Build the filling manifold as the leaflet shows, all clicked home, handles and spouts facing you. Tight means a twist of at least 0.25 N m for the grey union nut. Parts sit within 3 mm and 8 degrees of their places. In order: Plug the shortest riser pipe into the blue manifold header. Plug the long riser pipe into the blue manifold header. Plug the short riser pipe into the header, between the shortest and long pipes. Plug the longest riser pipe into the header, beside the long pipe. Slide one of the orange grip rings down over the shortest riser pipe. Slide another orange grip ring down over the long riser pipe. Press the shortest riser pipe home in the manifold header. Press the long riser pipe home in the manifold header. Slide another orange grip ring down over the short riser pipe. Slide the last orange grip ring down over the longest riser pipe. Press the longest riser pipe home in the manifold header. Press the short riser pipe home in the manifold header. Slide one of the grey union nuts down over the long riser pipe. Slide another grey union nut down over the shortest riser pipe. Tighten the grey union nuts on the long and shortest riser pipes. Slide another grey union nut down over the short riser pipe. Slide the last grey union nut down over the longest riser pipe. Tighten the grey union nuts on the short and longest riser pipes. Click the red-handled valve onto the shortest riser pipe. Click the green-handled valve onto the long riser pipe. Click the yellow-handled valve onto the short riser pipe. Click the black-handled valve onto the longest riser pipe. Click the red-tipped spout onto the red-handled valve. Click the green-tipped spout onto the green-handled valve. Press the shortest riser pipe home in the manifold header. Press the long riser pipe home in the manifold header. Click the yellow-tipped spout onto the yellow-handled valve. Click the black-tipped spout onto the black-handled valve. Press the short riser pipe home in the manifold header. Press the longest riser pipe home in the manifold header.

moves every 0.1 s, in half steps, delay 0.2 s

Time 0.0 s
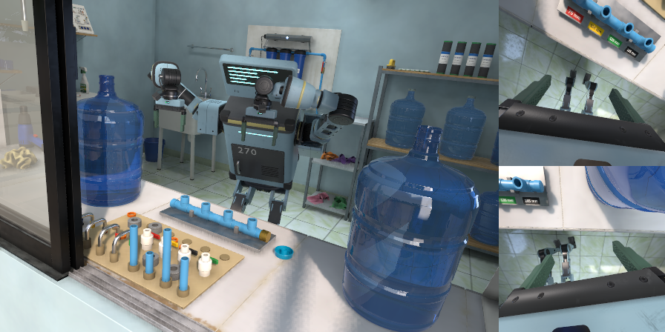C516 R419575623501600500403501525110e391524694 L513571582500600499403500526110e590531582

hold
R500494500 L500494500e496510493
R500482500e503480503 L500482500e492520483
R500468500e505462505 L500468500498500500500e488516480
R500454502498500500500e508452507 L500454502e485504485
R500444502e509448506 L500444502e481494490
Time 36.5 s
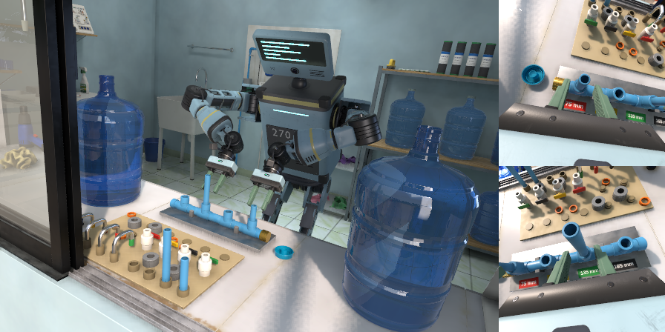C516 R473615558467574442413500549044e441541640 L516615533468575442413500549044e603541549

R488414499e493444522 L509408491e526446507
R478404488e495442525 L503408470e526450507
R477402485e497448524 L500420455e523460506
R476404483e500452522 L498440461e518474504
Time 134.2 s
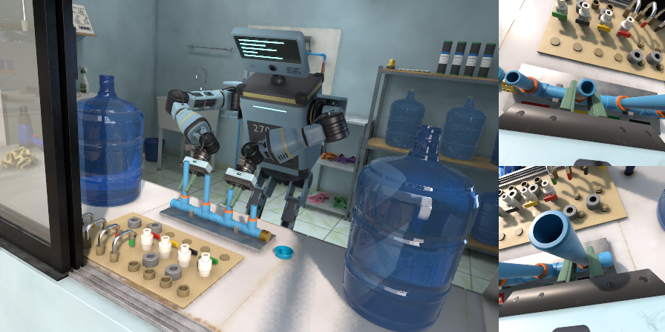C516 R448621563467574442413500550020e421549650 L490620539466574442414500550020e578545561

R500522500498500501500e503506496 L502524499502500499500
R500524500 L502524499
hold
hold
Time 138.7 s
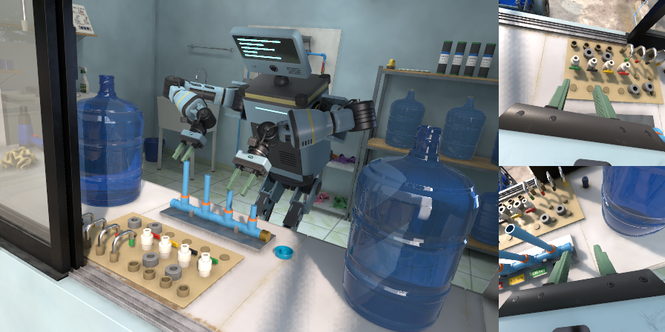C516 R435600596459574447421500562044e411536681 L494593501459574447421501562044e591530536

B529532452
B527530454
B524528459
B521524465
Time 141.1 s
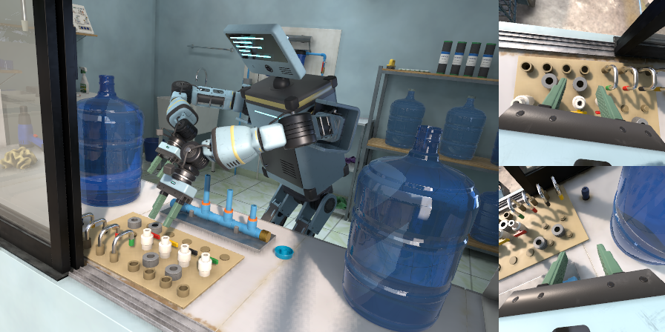C516 R418611567458576450424500565056e423540666 L444614479465583456422500562056e538540498

R485538398501470498500e522522416 L485560486505484496500
R485540401501470498500 L493542492503492500500
R486540406501474498500 L497522498500498500500
R492542426501480498500 L500510500
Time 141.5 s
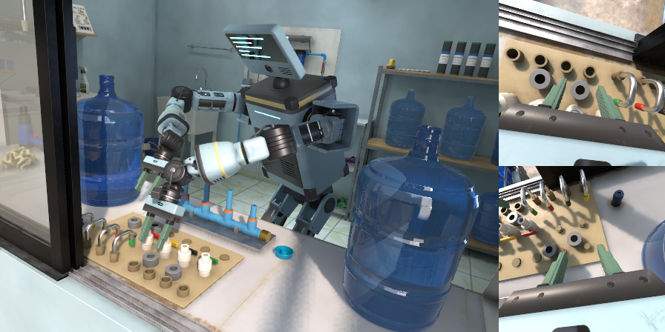C516 R414620544470577444411500547056e426545648 L440629475475587457413500549056e526551506

R493540447500484500500
R495530474
R499520492
R500510497
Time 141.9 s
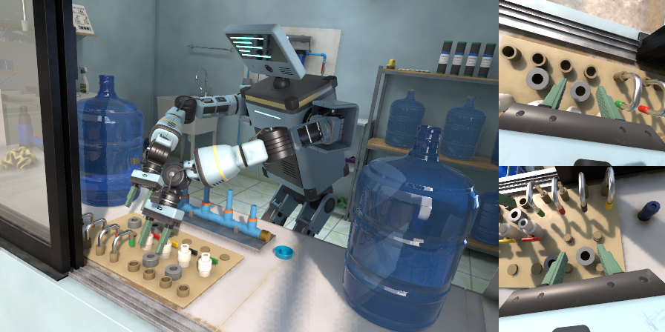C516 R412629530479578441406500534056e433553633 L440631475476587456413500549056e525554507

hold
hold
hold
hold
R497512500500498500500 L499512502
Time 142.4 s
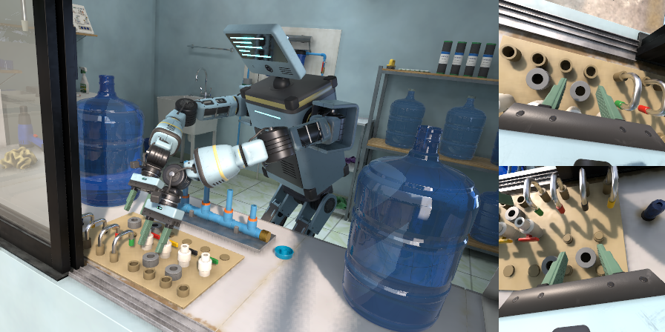C516 R412631529479578441406500534056e434556631 L440631475475587456413500549056e525553507

R496526499 L500526503
R497540500 L499540504
R497544500e513524487 L499544502
R498536499 L500536500
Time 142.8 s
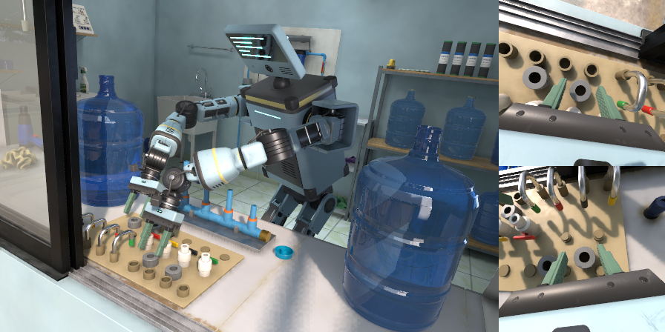C516 R412635529479578440405500533056e435558631 L439634475475587456413500549056e524555507

R498522499 L500524500
R500512500
L502504501
hold
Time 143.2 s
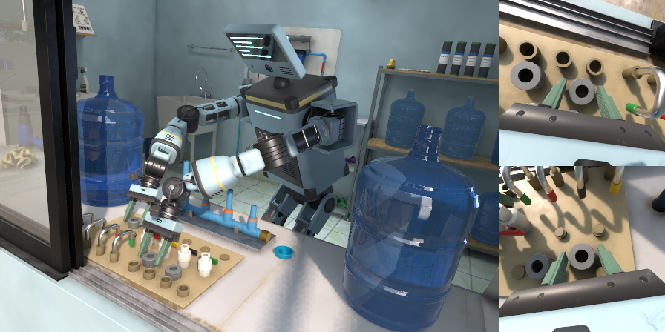C516 R411642529479578440405500533056e437563629 L439642475476587456413500549056e522561510

R500500500502500501460 L501500498500500500460
R499500502502500501460 L500500500500500500460
R500500500500500500460 L500500500500500500460
R500502500500500500490 L500500500500500500460
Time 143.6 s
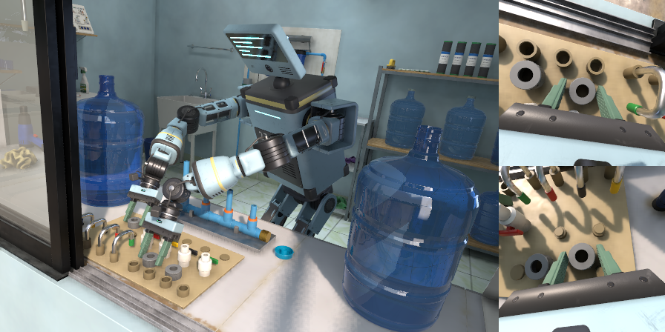C516 R411642529479578441405499533047e438563628 L440642475475587456413500549049e523561510

R500500500500500500490 L500500500500500500490
R500500500501500498490 L500500500500500500490
L500500500500500500490
hold
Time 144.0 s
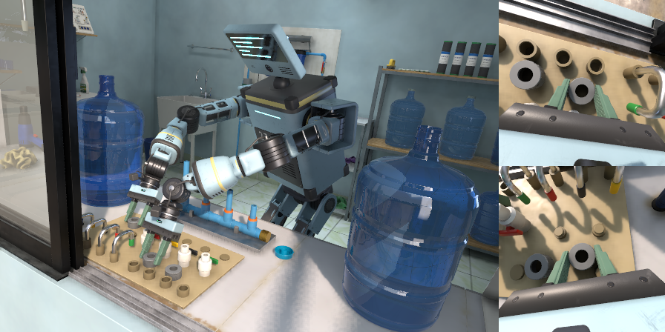C516 R411642529479578441405499533045e438563628 L440642476475587456413500549045e523561510

hold
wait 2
R500492500 L498490499
R502480501 L500478500
R500458503 L500458500
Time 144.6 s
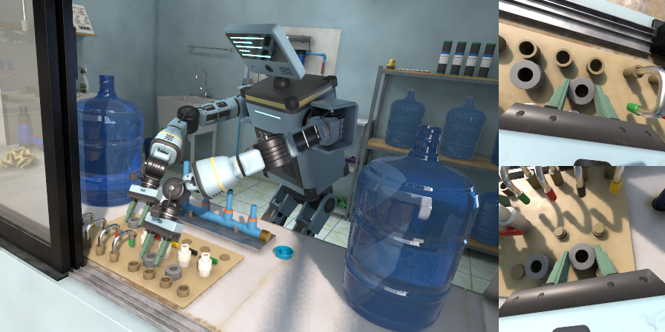C516 R411642529480578441405500533045e438563628 L440642476475587456413500549045e523561510

R501440506499502502500 L500442503
R504424518500508500500 L500424507502504501500e513446480
R509418534500514500500 L503418515503508500500
R511414549500518500500e472424549 L506422532501516498500
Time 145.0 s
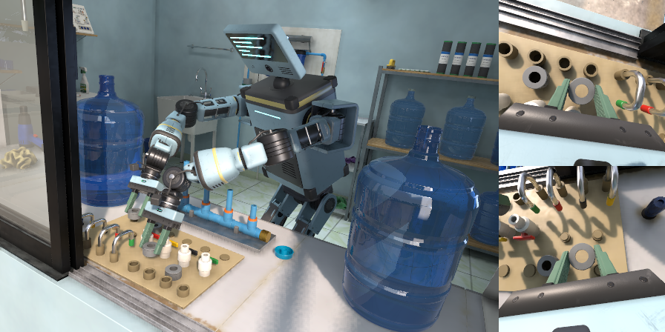C516 R412631530478578441406499534045e435557631 L439631476475586456413500550045e524556507

R512414557498522499500e476426555 L506434548500524500500
R512414560498522499500e480432555 L507438556500530500500
R514416561501522498500e487436553 L508444562500534500500
R514414561501524498500 L508446562500534500500
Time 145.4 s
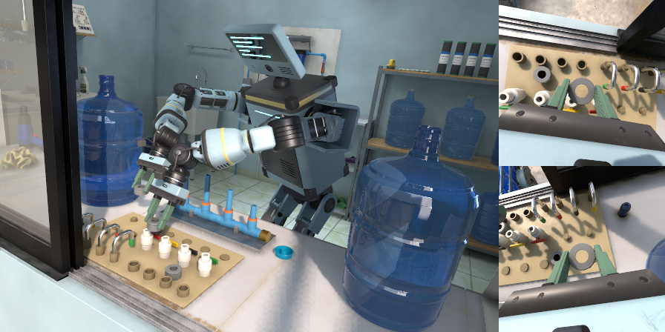C516 R414612541470577444412500547045e429541641 L441614484469587461421500562045e530543502

R514412561500524500500 L506450558500532500500
R514416564502524501500 L504466544500524500500
R513416563500524500500e507440543 L503478525502514501500
R514418561501524498500 L500488513
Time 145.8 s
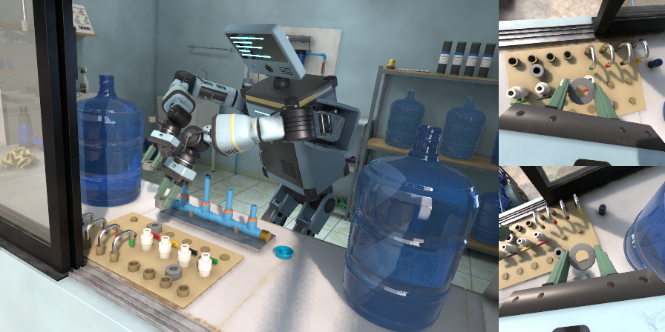C516 R417593555461577450422500562045e427528653 L442603496460586469439500579045e537535498

R514418561501524498500 L499496504500502500500
R512420560501524498500
R512426557503520500500e515456537
R510444540502514501500e515462527 L501500498
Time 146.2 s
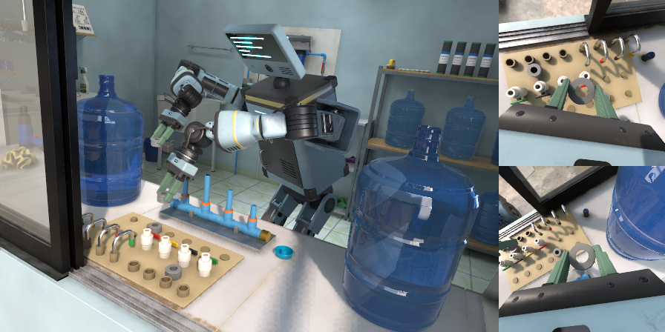C516 R420575568453577458434501575045e428516664 L443601499459587471442500582045e539534498

R506464525500510500500
R503484512501506498500
hold
hold
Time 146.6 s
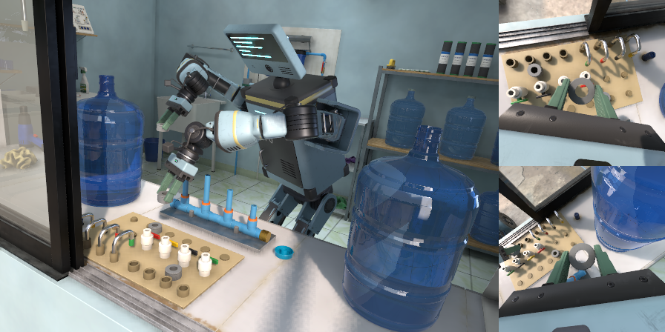C516 R422564576448577463442500582045e431509670 L443601499459587471442500582045e539534498

B499500501
B494497508
B485493522
B475489538
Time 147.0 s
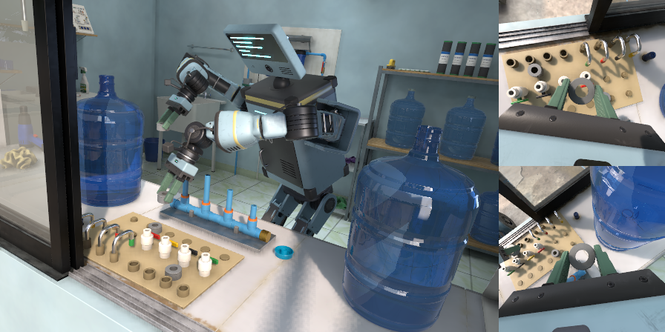C516 R422564576449578463442500582045e431508670 L443601499459587471442500582045e539534498

B467485551
R505496504499500502500 B461481560
B457479566
B456479568
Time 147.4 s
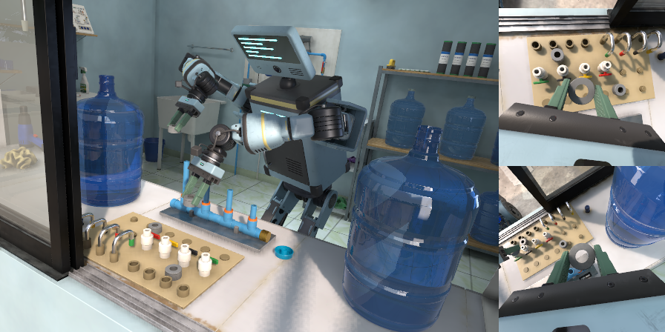C516 R437564571454578457432500574045e433508666 L468601497463587466432500574045e559534507

B457479566
B461481560
B467485551
B475488539
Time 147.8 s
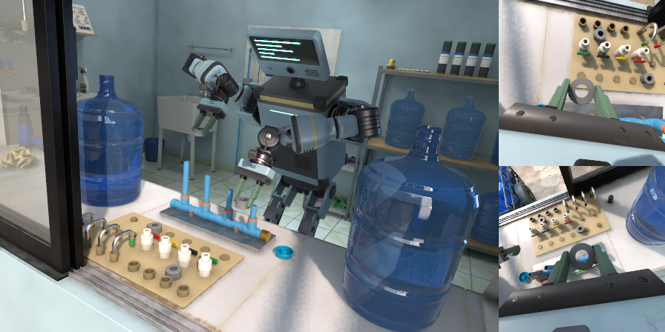C516 R461563568463577448419500558045e438508660 L507601502470586459419500558045e594534529

R498502497 B485493524
B495498509
hold
hold
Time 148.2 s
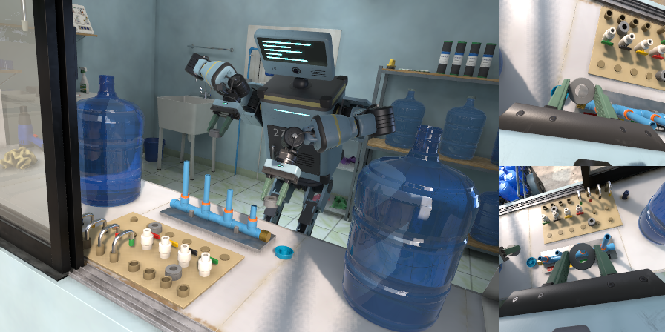C516 R473563568469577445413500549045e441508657 L525601507475586456413500549045e612534546

hold
hold
hold
hold
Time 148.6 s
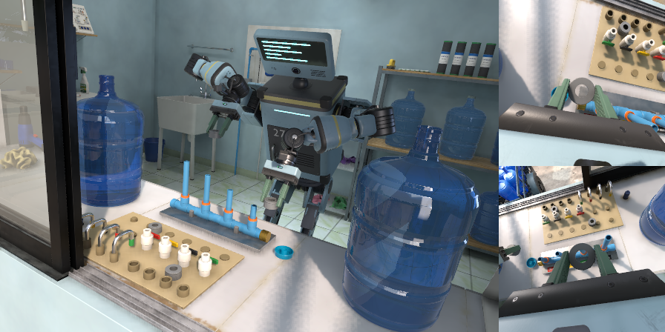C516 R473564567469577445413500550045e441508656 L525601506475587457413500549045e612534546

R499502498 L498500501
R499510494 L491500514
R497524486 L480500531
R494544471 L462504553499500498500
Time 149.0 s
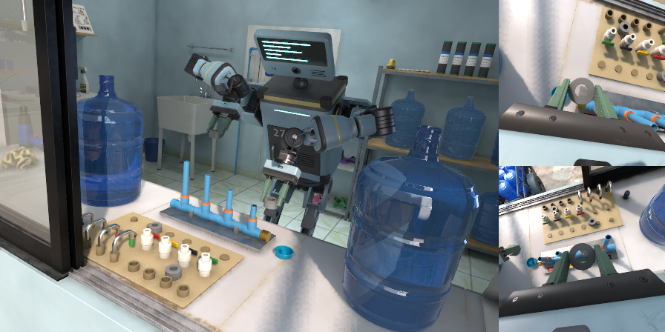C516 R473564567469577445413500550045e441508657 L525601507475587457413500549045e612534546

R491562457 L448506570
R492574450e511536456 L452510568501500497500e448494509
R493574452e510538459 L462512553
R494566463e508536467 L478512532
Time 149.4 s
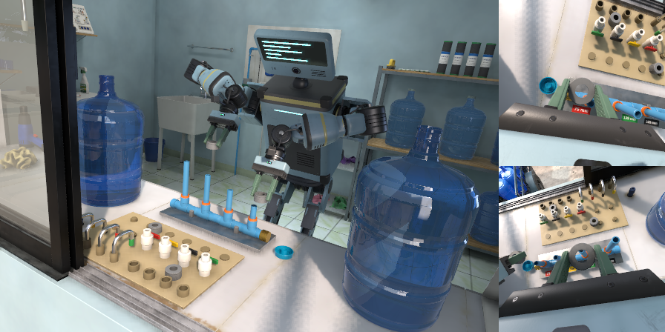C516 R471575560469578445413500550045e442514651 L516602519476587456413500550045e606534547

R495554473 L492514515500500500500
R499534485500498500500 L497508504
R500520496
R499508498500500500500
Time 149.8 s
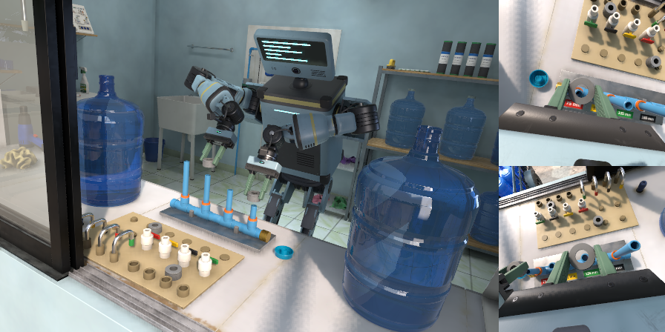C516 R470589552469578445413500549045e444521643 L512605525476587456413501549045e599534548

R500502500
hold
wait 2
R500506500 L503506505
R498514501501500502500 L506512508
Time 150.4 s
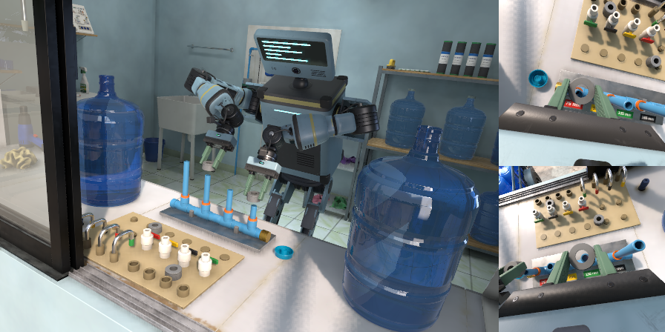C516 R470590552469578445413500549045e444523642 L511605525476587456413501549045e599534548

R498522501 L507520510
R500528500 L505526509501498502500
R500530500 L503532505
R500530500 L501532502
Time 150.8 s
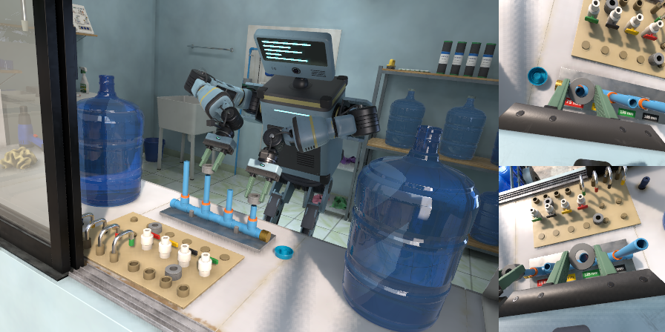C516 R470594552469578446413499549045e444525641 L513608527476587456413501549045e600535548

R500530500e504510491 L500530500
R500528500 L500530500
R500520500 L500524500e494508501
R499514498 L500516500
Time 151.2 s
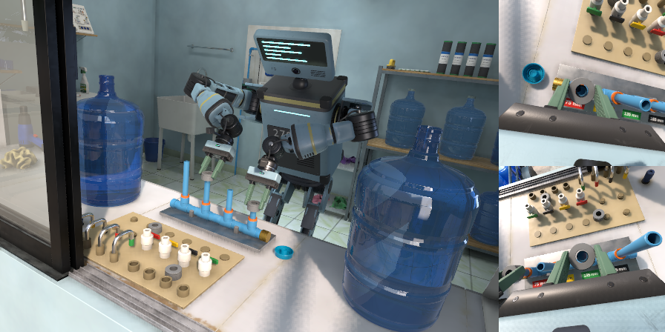C516 R470601552469578446413499549045e444528640 L513615528476587456413500549045e599539547

R500508500
L500504500
hold
hold
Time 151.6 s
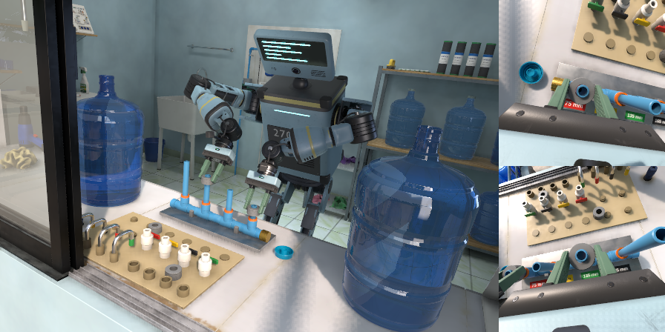C516 R470604552469578446413499549045e445530639 L513618528476587456413500549045e598541548

hold
R500506500 L500504500
R500512500 L500508500
R499522498 L500516500
R499530498 L500520500
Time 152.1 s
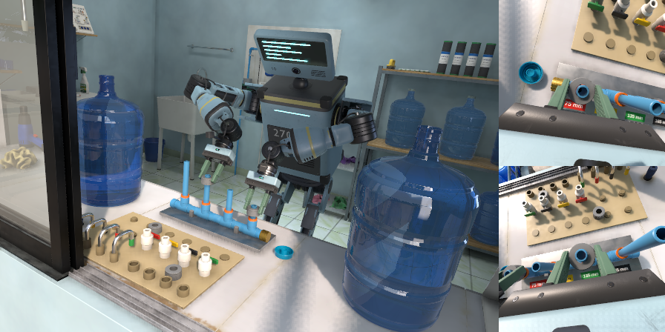C516 R470604552469578446413499549045e445530639 L513619528476587456413500549045e598541548

R500536500 L500522500500502500500
R500536500 L500520500
R500538500 L500514500
R500538500e506520490 L500508500
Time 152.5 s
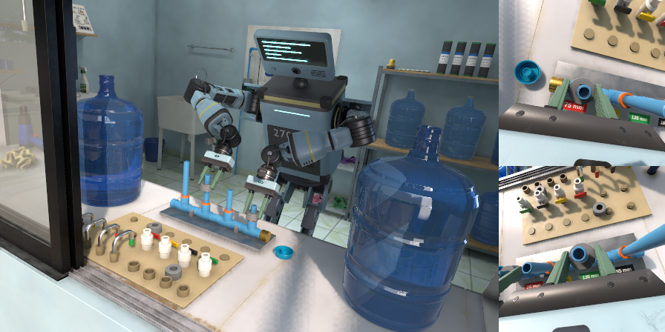C516 R470611552469578446413499549045e445534637 L513623528475587457413500550045e597544548

R500538500
R500536500
R500534500
R500528500
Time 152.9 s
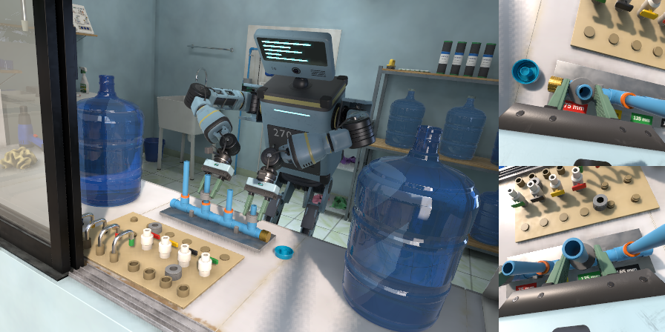C516 R470620552469578446413499549045e446539636 L513625528475587457413500550045e597545548

R500520500
R500510500
R499504498
hold
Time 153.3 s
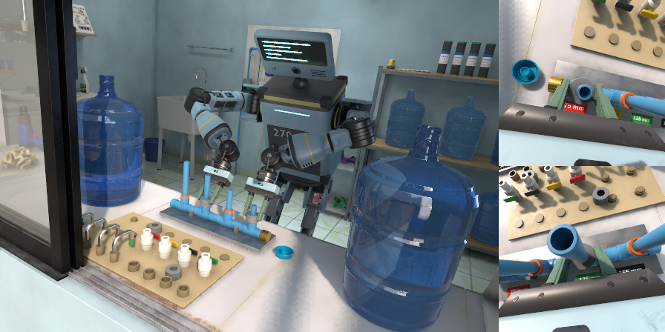C516 R470625552469578445413499549045e446544635 L513625528475587457413500550045e597545548

hold
R497502499500518500500e513500486 L499502498500516500500
R497502499500538500500 L498502501500536500500
R497502499499556498500 L498502501500556500500e535490493
R498502501499566498500 L498500501500566500500
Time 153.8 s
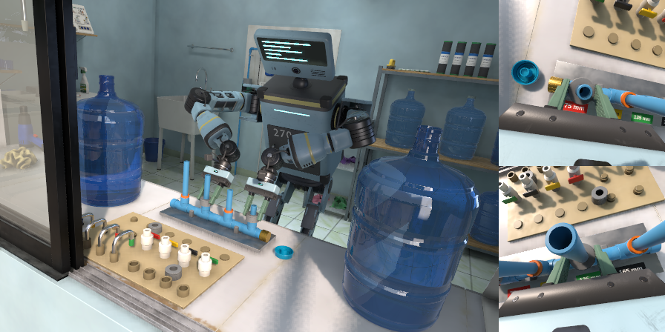C516 R470625552466578447416499554045e447544634 L512625528473587458416500554045e598545548

R498502501500562500500e548518462 L498500501500562500500
R500502500500546500510 L500500500498546501510
R502502499499508498500 L501498497497508504500
R501498497497468499500 L501498497497470506500
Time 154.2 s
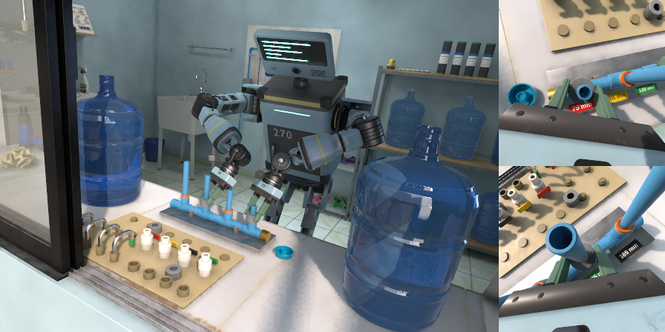C516 R469625553446578468448499585045e457548625 L512625528458587474448500585045e605543546

R499496498496442502500e454474537 L500498500495442507500e489528501
R501498497497428504500 L502498499492428506500
R503500496496418502500e444476553 L504500495488420508500
R504500498498416501500 L503500496486416507500
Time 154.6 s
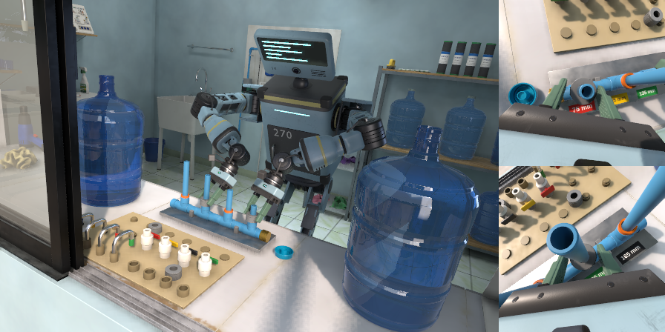C516 R470625552452577458435500576055e453546628 L512625528460584465435500576055e606546546

R504498498498420501500 L502500499487418505500
R504500498496428500500 L504500500488426502500e425522525
R503500501497440499500e474494536 L504502500489440501500
R502500499498458501460 L503502501493460499460
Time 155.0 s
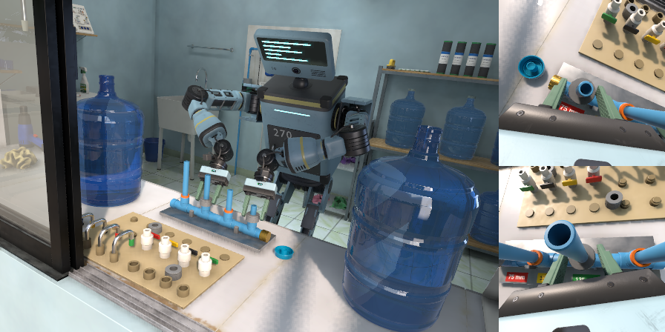C516 R470625552484576436403500524055e442542640 L513624527485578439403500524055e593553549

R499500498500502500460e493520508 L501500502496502500460
R497498499499548498460e501540497 L497498499498546501460
R493498499499578498490 L497498499500576500490
R493498499499592498490e542534447 L497498499500590500490e595468471
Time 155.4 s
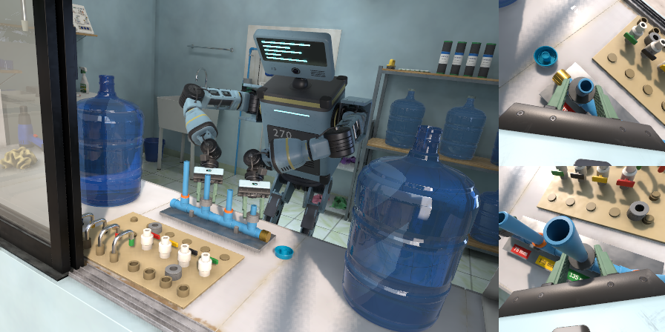C516 R471625552502575434400500497045e438542645 L513625528501574433400500498045e585556552

R494498501499596498490 L498498501500596500490
R495498503499598498500e571530428 L499498503501598502500e590464483
R497498504498584501500 L501496502501584502500
R499498503498566501511 L501496502501564502510
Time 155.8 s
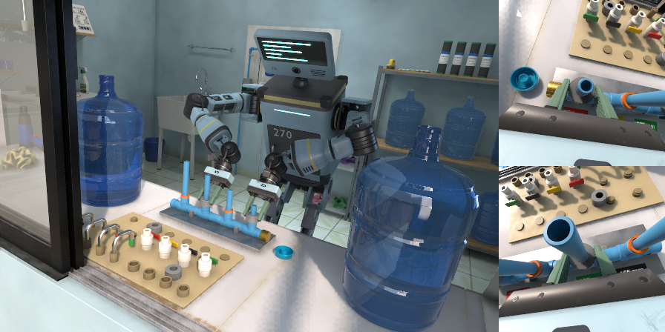C516 R470625552461575446419500559044e446551635 L512625528461574446419501559045e603550547

R500498500498518501500 L502496499501518502500
R501498497497466499500e471482522 L505496497500466500500e492518502
R499500498499430498500 L503502501502430499500
R501500497500408500500e428470566 L501500497500410500500e430536509
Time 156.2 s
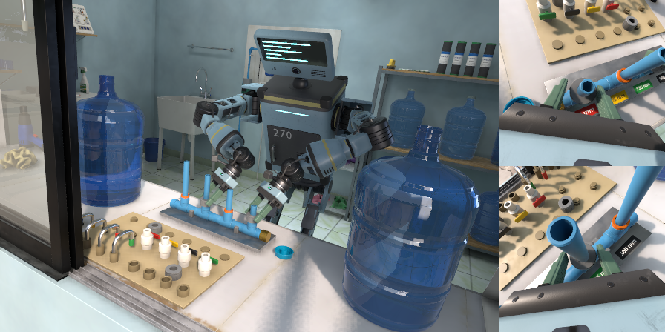C516 R470625552441574468451499587055e456555626 L512624528442574467451501587055e612545546

R504504498500402500500 L503504496500402500500
R505500497500404500500e445470567 L504500498499404498500e398528525
R506500499500414500500 L504500500499414498500
R506500499500428500460 L503500501499428498460
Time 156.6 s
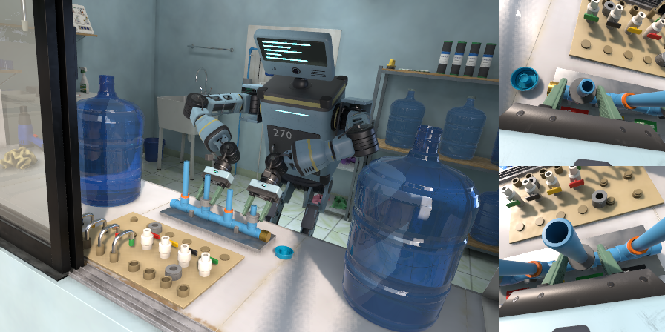C516 R470625552472574440409500542055e442549639 L513625527471574440409500542055e599552548

R504500498500470500460 L503502501500470500460
R499498498499526498460e503512494 L500500500500526500460e526484489
R493498499499564498490 L497500499500564500490
R493498499500584500490e534534453 L497498499498584501490e590470469
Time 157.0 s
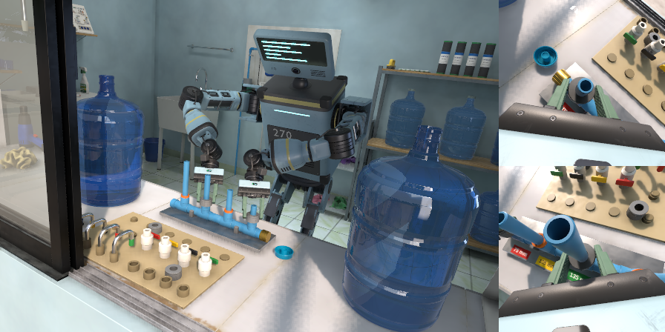C516 R471625552503574433400500496045e437544646 L513625528503574433400500496045e584557553

R494498501499594498490 L498498501500596500490
R494498501499598498500e566530428 L498498501501600502500e598468481
R496498502499592498500 L499498503501592502500
R497498504497576499500 L501498502501576502500e547462496
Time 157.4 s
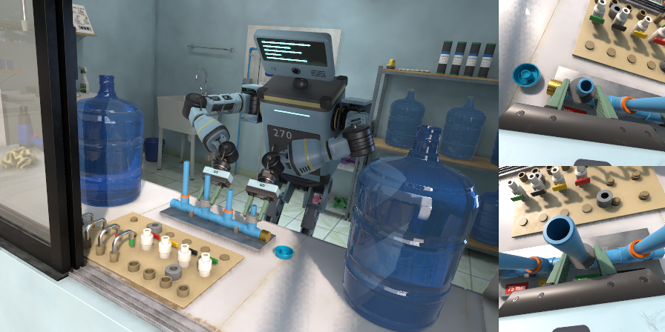C516 R470625552465575443415500552045e444551637 L512625528466574443415501552045e601552547

R499498503500540500510 L503498501501540502510
R501498497500484500500 L504498498501484502500
R503498496497440499500e449478540 L506498495500440500500e479534502
R503500496497416499500 L506498495500416500500e445534506
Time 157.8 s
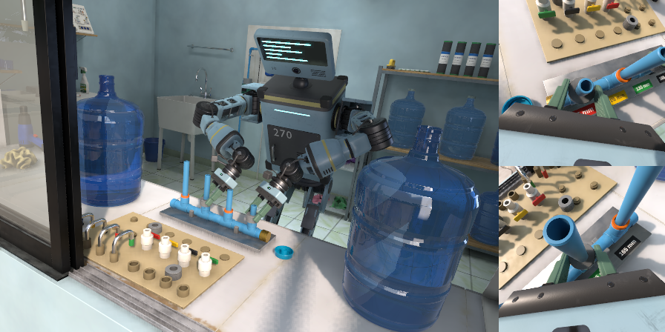C516 R469625553441575469453499588047e457556626 L512625528441575468453501588045e611545546

R505500497500404500500 L506500495501406502500e421532514
R505502497500402500500 L504502498500404500500e405532522
R504500498500408500500 L503500501500410500500
R505504502502422499500e474464536 L504502503502424499500e419524531
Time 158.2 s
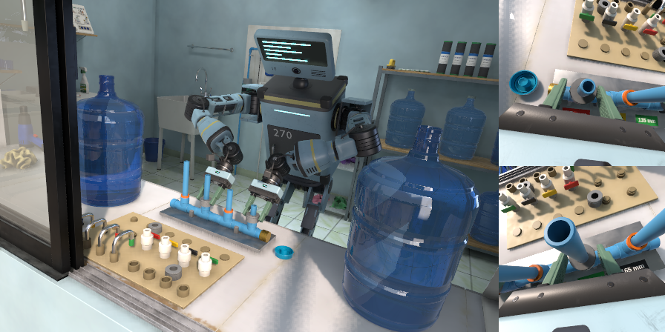C516 R470625552467574442413500549055e444551638 L513625527468574441412500548055e601552547

R504500500499450498460 L504500503499452498460
R502498499499502498460 L500500500499504498460
R498502501502550499460 L500502500500552500460
R493500499501580502490e529536460 L496500497500578500490e583472469
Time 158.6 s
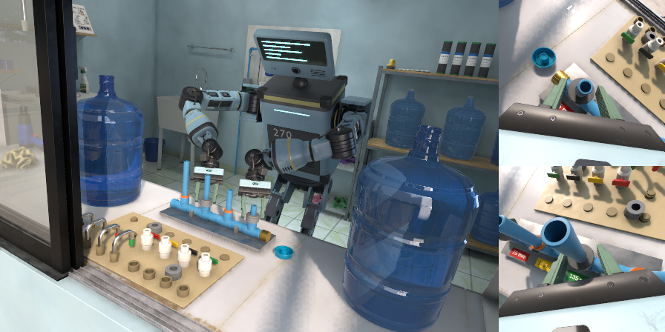C516 R471625552503574433400500495054e437544647 L513624527503574433400500495054e584557553

R493500499500592500490 L497498499500590500490
R494500501500596500490e563528429 L497498499501596502490e599468478
R495500503500598500500 L498498501501598502500
R497500504500584500500e569524437 L500498500499584503500e562462493
